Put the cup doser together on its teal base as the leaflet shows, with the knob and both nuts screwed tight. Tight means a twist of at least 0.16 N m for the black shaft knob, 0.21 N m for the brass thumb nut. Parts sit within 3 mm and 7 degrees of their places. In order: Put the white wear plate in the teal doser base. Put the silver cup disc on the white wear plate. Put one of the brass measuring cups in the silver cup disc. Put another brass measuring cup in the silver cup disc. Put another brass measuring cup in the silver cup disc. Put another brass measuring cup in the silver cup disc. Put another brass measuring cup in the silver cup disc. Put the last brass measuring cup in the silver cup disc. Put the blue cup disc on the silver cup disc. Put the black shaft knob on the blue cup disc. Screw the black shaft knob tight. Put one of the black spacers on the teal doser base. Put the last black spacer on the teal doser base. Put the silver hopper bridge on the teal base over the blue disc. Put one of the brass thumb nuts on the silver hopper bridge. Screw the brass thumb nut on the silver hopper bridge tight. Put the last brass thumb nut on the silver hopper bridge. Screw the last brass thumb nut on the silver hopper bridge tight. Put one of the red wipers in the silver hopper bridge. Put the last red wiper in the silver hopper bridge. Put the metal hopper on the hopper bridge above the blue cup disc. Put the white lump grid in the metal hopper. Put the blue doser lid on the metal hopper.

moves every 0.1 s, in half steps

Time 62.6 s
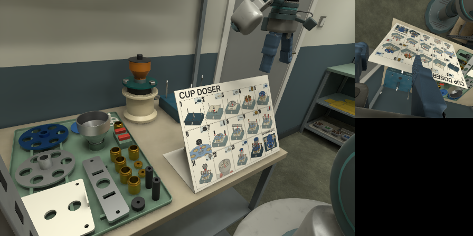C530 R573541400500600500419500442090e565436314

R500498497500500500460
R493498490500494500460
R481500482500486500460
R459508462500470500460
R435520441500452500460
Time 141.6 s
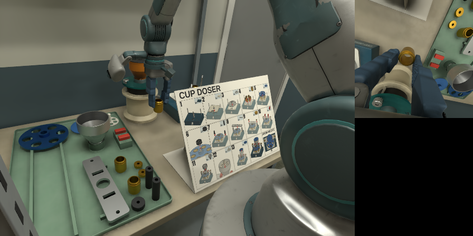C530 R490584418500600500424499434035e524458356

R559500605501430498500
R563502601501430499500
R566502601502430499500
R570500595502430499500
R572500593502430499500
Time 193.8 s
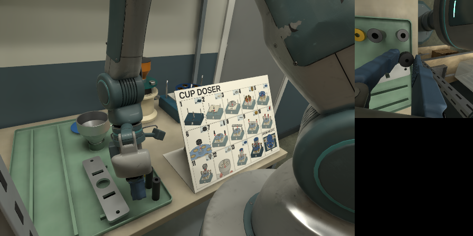C530 R488603329518595474523471407034e502452328

R510484494
R522468490
R537444479
R549428474
R549428474
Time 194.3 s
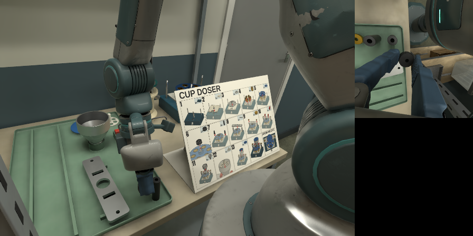C530 R495593325517595475523471407034e513443322

R542440477
R529458485
R519474491
R510488494
hold
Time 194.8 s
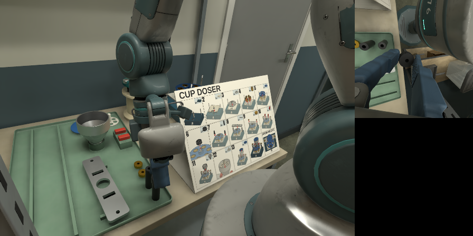C530 R501583321517595474523471407034e524436315

hold
B500499500
B500494500
B500483500
B501470500
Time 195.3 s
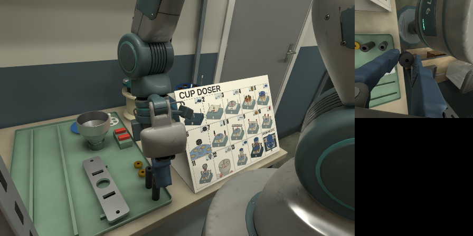C530 R503584323518595475523471407034e526436316

R507496504499500502500 B501458500
B501449500
R502498499 B501441500
B501436500
B501434499
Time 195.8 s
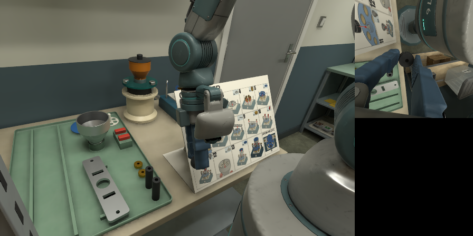C530 R527583339517595474523471407034e549436332

B501434499
B501437500
B501442500
B501449500
B500459500
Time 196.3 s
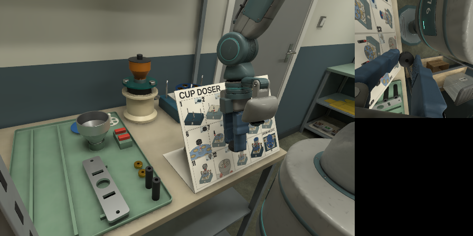C530 R553583357517595474523471407034e575436350

B500471500
B500484500
hold
hold
hold
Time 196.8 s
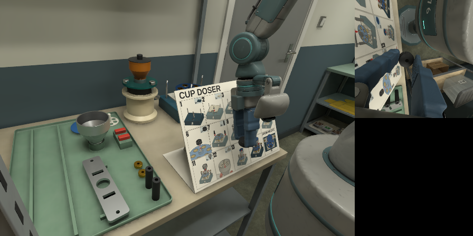C530 R560583361517595474523471407034e582436354

hold
hold
hold
hold
hold
R502482499500496500500
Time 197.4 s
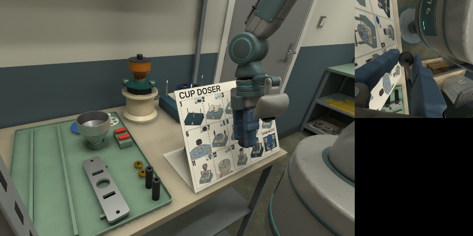C530 R560583361517595474523471407034e582436354

R502462501501492502500
R502430499501486502500
R504404499503478505500
R502386501502472505500
R501378503503470503500
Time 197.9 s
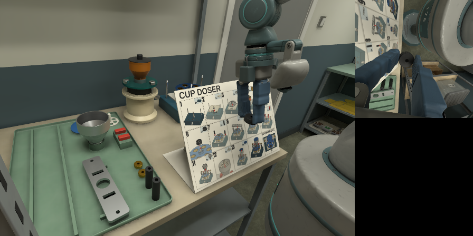C530 R560561361517596480541475412034e600430341

R498376510502468501500
R492380520501466503500
R477406549501462503500
R462436579503458502500
R448476599504460501500
